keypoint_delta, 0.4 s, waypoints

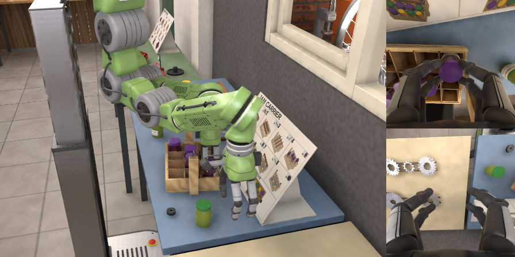R 101 601 720, 0 100 0, -23 0 97, 66, tips 18 -41 147, 18 41 147, -18 41 147, -18 -41 147. L 52 745 1107, 0 100 1, 7 1 -100, 27, tips 19 21 145, 18 -22 146, -18 -21 145, -18 21 145. Base. Camera 841, 0 48 88, 100 1 0

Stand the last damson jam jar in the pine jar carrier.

R500500500499500504501500496t500500500i500500500m500500500r500500500 L500514500499500514501501485t499486495i501522492m501519493r501480492 B500500500
